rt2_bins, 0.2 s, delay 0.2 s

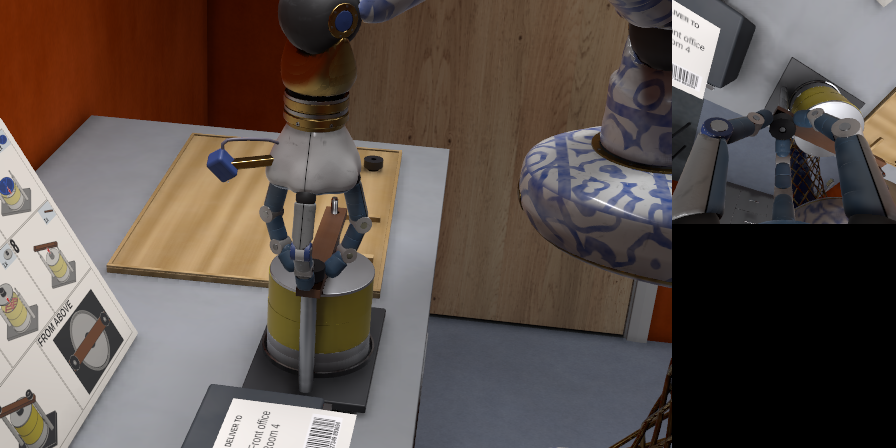R 446 479 956, 0 1 -100, -1 -100 -1, 27, tips 0 -23 146, 18 10 146, -19 9 146. Base. Camera 309 1409 1459, 11 -89 -44, -99 -14 5

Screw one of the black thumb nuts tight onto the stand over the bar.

0 128 128 128 128 128 210 182 128 126 128 129 129 128 126 129 128 128 128 128
